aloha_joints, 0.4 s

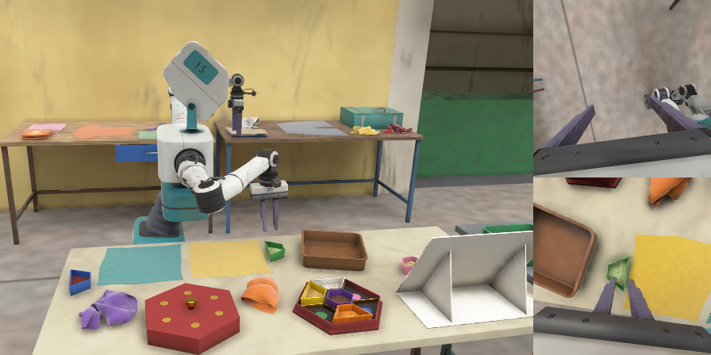R joints 80 88 -65 132 -83 98 137, 321 -354 915, 8 0 -100, -100 3 -8, 28. L joints 10 122 4 93 123 -102 5, 334 496 1084, 0 0 -100, 0 -100 0, 128. Torso joints 283. Base. Camera -66 -1911 1606, 22 93 -30, 98 -22 4
[0.175, 2.124, 0.068, 1.626, 2.142, -1.773, 0.084, 1.00, 1.403, 1.529, -1.139, 2.310, -1.452, 1.717, 2.384, 0.22, 0.283, 0.000, 0.000, 0.000]

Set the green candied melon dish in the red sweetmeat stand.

[0.173, 2.126, 0.069, 1.625, 2.143, -1.773, 0.084, 1.00, 1.355, 1.548, -1.172, 2.330, -1.501, 1.655, 2.380, 0.22, 0.283, -0.001, 0.000, 0.000]
